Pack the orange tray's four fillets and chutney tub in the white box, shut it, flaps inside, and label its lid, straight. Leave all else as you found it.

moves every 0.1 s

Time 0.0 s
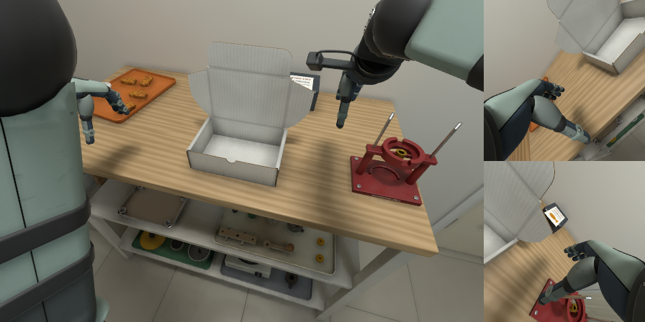C547 R547565344499600500531500595080t513490603i518589604m503590605r489590602e556513252 L430573341501600500468501405081t513510603i518411604m503411605r489410602e465510276 E518547

R501499499 L501499499
R501498499 L501498499
R500495498e500496501 L500495499e500496501
R500490498e500491501 L500490498e500491501
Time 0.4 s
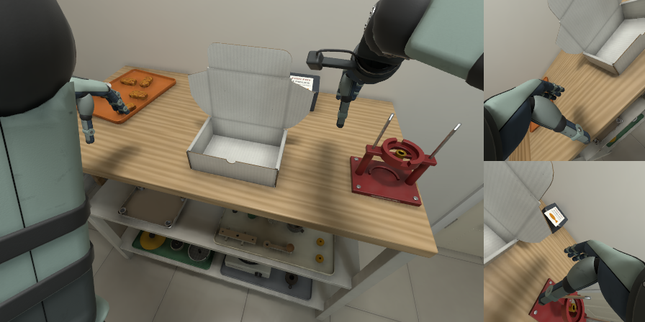C547 R547565344499600500531500595080t513490603i518589604m503590605r489590602e556513252 L430572341501600500468500405081t513510603i518411604m503411605r489410602e465510275 E518547

R500485498e500486501 L500485498e500486501
R501482499e500483502 L501481498e501482501
R501478499e500480502 L501477499e500479501
R501474499e499479501 L501474499e500478500
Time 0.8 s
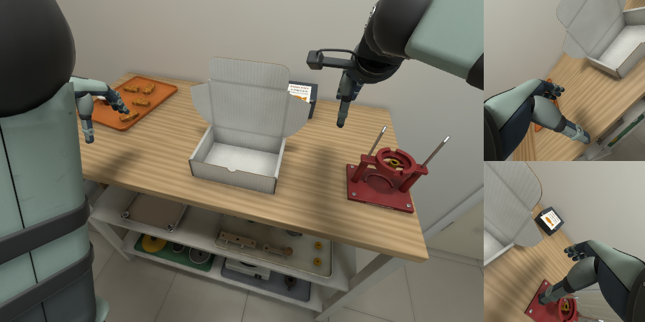C547 R547565344499600500531500595080t513490603i518589604m503590605r489590602e556514252 L430572341501600500468501405081t513510603i518411604m503411605r489410602e465511275 E518547

R500473498e498479501 L500474499e499478499
R500475498e499479501 L500475498e500479500
R500478498e500480501 L500477498e500479501
R501479499e500480502 L501478499e500480501
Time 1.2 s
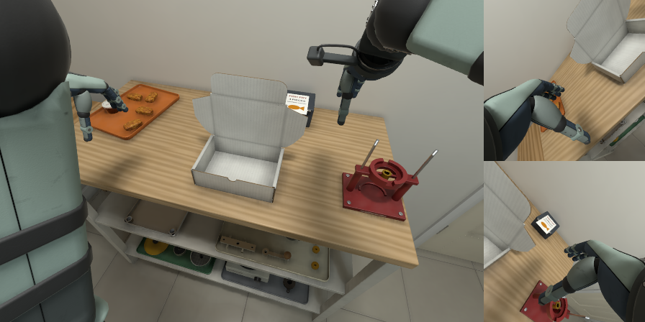C547 R547564344500600500531500595080t513490603i518589604m503590605r489590602e556513251 L430571341501600500468501405081t513510603i518411604m503411605r489410602e465510275 E518547

R501480499e500480502 L501480499e500480501
R501479499e500480502 L501479499e500480501
R501479498e500480501 L500479499e500480502
R500478498e500480501 L500477498e500480501
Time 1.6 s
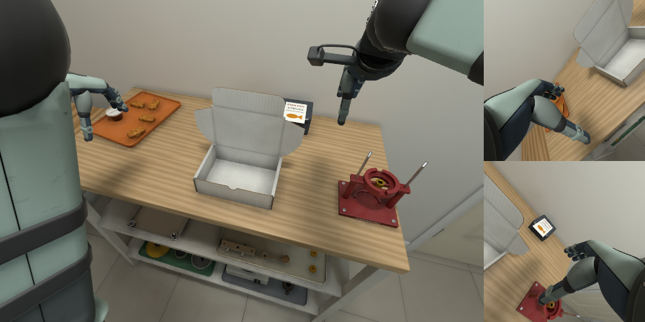C547 R547564344500600500531500595080t513490603i518589604m503590605r489590602e556513251 L430571341501600500468501405081t513510603i518411604m503411605r489410602e465510275 E518547

R500479498e500480501 L500478498e500480501
R501480499e500480502 L501479498e501480501
R501479499e500480502 L501479499e500479501
R501479499e500480502 L501479499e500479501
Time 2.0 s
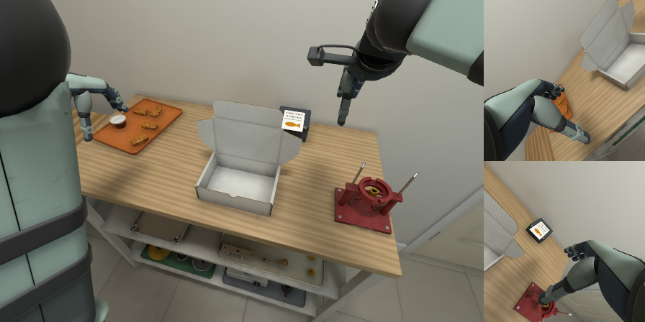C547 R547564344499600500531500595080t513490603i518589604m503590605r489590602e556513251 L430571341501600500468501405081t513510603i518411604m503411605r489410602e465510275 E518547

R500478498e500480501 L500478499e500479501
R500479498e500480501 L500479498e501480502
R500478498e500480501 L501478498e501480502
R501478498e500480502 L501478498e500480501
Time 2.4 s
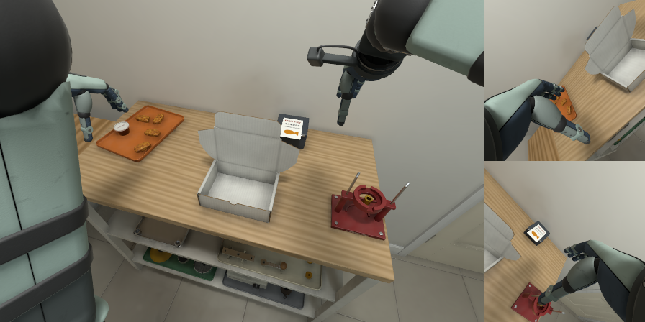C547 R547564344500600500531500595080t513490603i518589604m503590605r489590602e556513251 L431571341501600500468501405081t513510603i518411604m503411605r489410602e465510275 E518547

R501478499e500480502 L501478499e500479501
R501478499e500479502 L500478499e500479501
R501478498e500479501 L500477499e500479501
R501478498e500480501 L500478498e500479501
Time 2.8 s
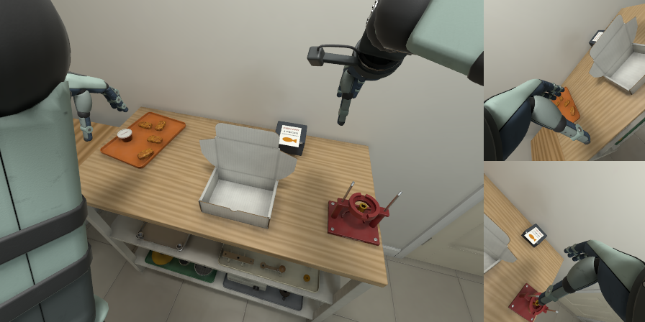C547 R547564344499600500531500595080t513490603i518589604m503590605r489590602e556513251 L430571341501600500468501405081t513510603i518411604m503411605r489410602e465510275 E518547

R501479498e500480502 L501479498e500480501
R500479498e500480502 L501479498e501480501
R500480498e500480502 L501479498e501480502
R501482499e501480502 L501482498e501480503
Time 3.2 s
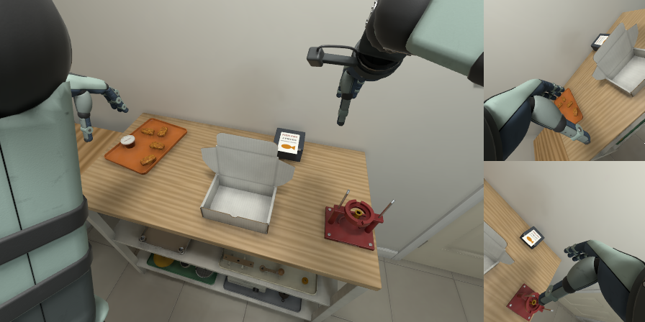C547 R547564344499600500531500595080t513490603i518589604m503590605r489590602e556513251 L430571341501600500468501405081t513510603i518411604m503411605r489410602e465510275 E518547

R501487499e502483503 L501486499e501482504
R501491499e501489502 L501491499e500489503
Re500496501
L500498498
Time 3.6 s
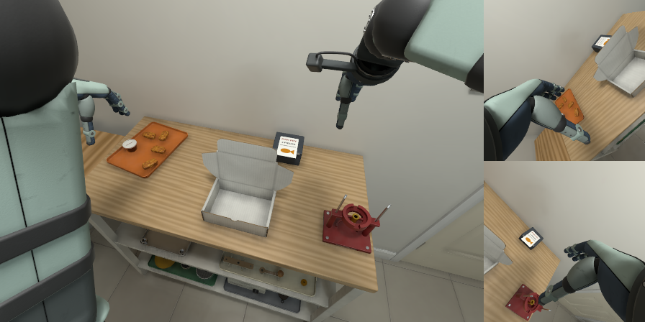C547 R547566344499600500531500595080t513490603i518589604m503590605r489590602e556513252 L430573341501600500468500405081t513510603i518411604m503411605r489410602e465510276 E518547

R500498498
hold
hold
hold
B499504497
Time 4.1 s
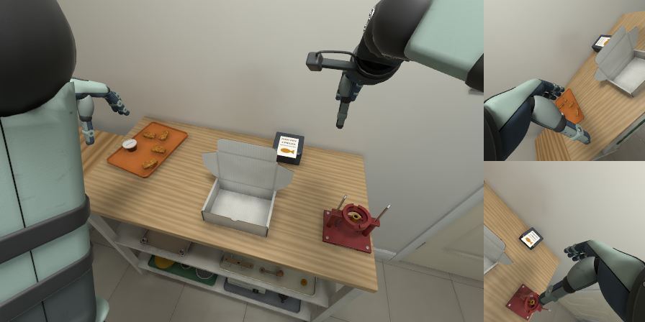C547 R547566344499600500531500595080t513490603i518589604m503590605r489590602e556512252 L430573341501600500468501405081t513510603i518411604m503411605r489410602e465510275 E518547

B497510490
B496519482
B494527475
B492535468
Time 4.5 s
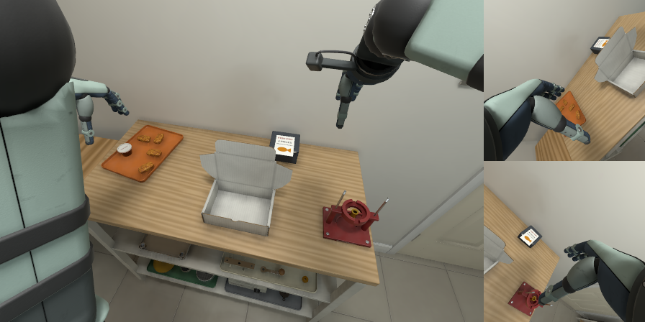C547 R547566344499600500531500595080t513490603i518589604m503590605r489590602e556512252 L430572341500600500468501405081t513510603i518411604m503411605r489410602e465509275 E518547

B491541462
B490547456
B489552451
B488557447
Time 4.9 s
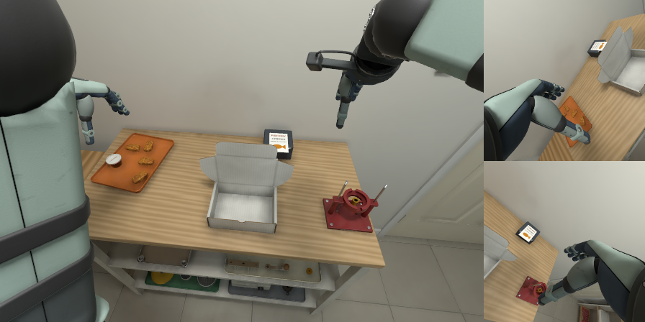C547 R547566344499600500531500595080t513490603i518589604m503590605r489590602e558512253 L430573341501600500468501405081t513510603i518411604m503411605r489410602e466510275 E518547

B488560444
B488563442
B488564441
B488564441
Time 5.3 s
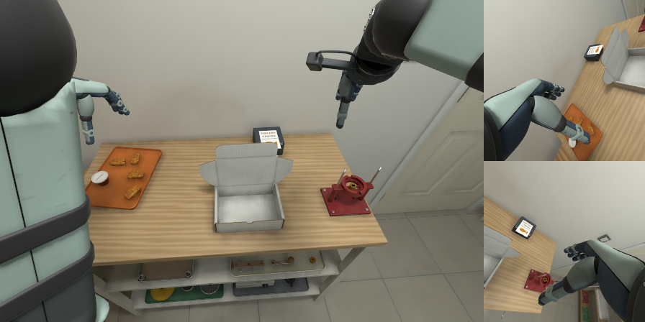C547 R547565344499600500531500595080t513490603i518589604m503590605r489590602e559513253 L430573341501600500468501405081t513510603i518411604m503411605r489410602e467510275 E518547

B488562442
B488559444
B488556448
B489552452
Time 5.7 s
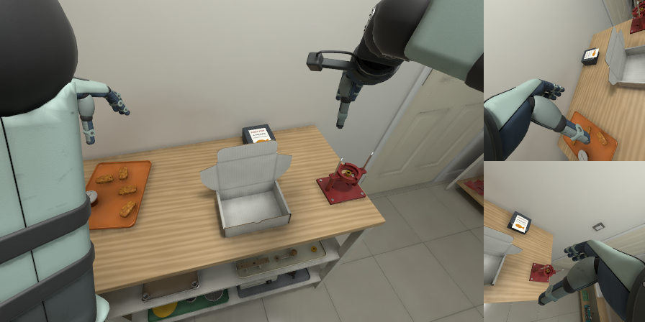C547 R547566344499600500531500595080t513490603i518589604m503590605r489590602e559513253 L431573341501600500468500405081t513510603i518411604m503411605r489410602e467510275 E518547

B490546457
B491540462
B493533469
B494526476
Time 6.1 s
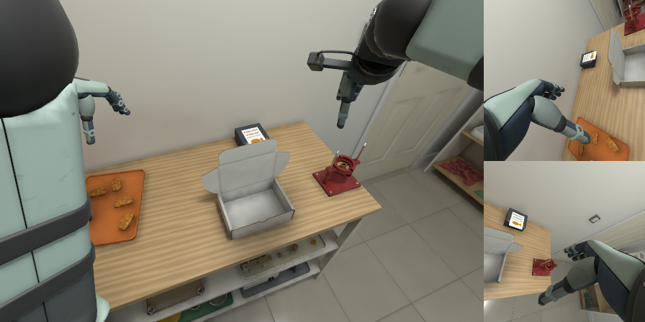C547 R548565344500600500531500595080t513490603i518589604m503590605r489590602e559513252 L431573341501600500468501405081t513510603i518411604m503411605r489410602e467510275 E518547

B496518483
B498510491
hold
hold
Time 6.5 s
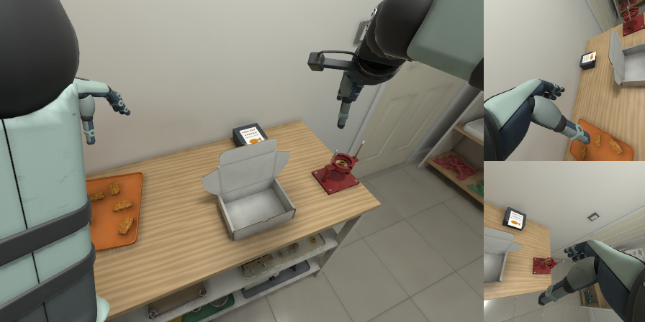C547 R548566344499600500531500595080t513490603i518589604m503590605r489590602e557512251 L431573341501600500468500405081t513510603i518411604m503411605r489410602e466510275 E518547

hold
hold
hold
E502501
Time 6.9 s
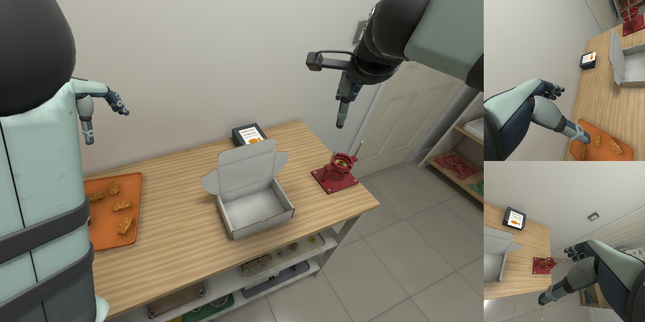C547 R547565344499600500531500595080t513490603i518589604m503590605r489590602e556512252 L430573341501600500468501405081t513510603i518411604m503411605r489410602e465509275 E518547

E517506
E540514
E558520
R502500498 E556519
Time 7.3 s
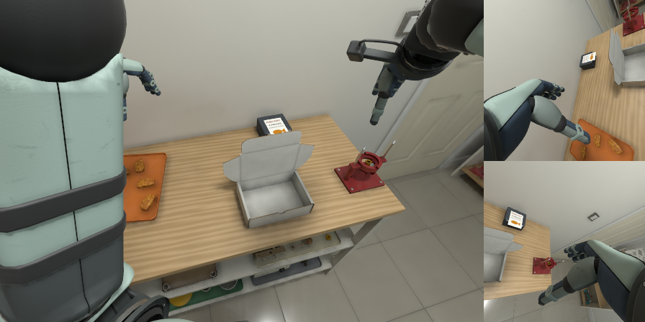C550 R565564335499600500545500589080t513490603i518589604m503590605r489590602e559511243 L449572351501600500454501411081t513510603i518411604m503411605r489410602e473508281 E527550

hold
hold
hold
hold
L501499498
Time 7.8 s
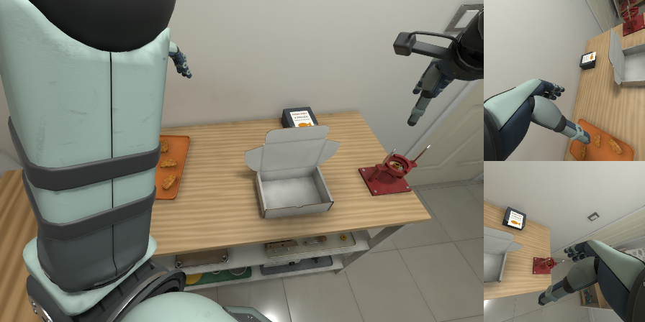C552 R575564329499600500553500585080t513490603i518589604m503590605r489590602e561511237 L461571355501600500446501416081t513510603i518411604m503411605r489410602e478508283 E532552

hold
hold
R505505492503502505500 L491510501500499500500t500498501i500502501m500503500r500503500
R511511485507505511500 L481523504500498500500t500496501i500505501m500505500r500505500
